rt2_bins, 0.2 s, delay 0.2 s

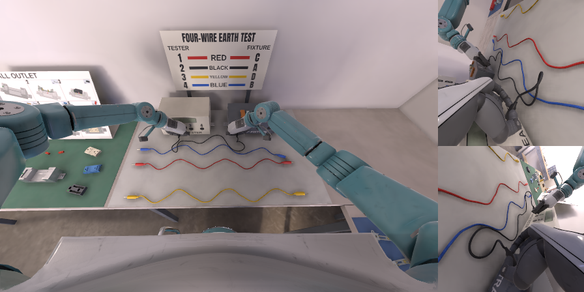R 569 -89 37, 39 -10 -92, -3 99 -12, 2, tips 18 34 107, 19 57 108, 7 45 62. L 567 183 37, 36 11 -92, 0 99 12, 2, tips 18 -34 106, 19 -57 107, 7 -45 62. Base. Head -1 56. Camera 125 -1 589, 56 -1 -83, -1 -100 0

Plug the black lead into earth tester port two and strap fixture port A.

0 128 128 128 128 128 128 255 128 128 128 128 128 128 128 128 128 128 128 128 128 128 128 255 128 126 127 129 130 127 128 128 128 128 128 128 128 128
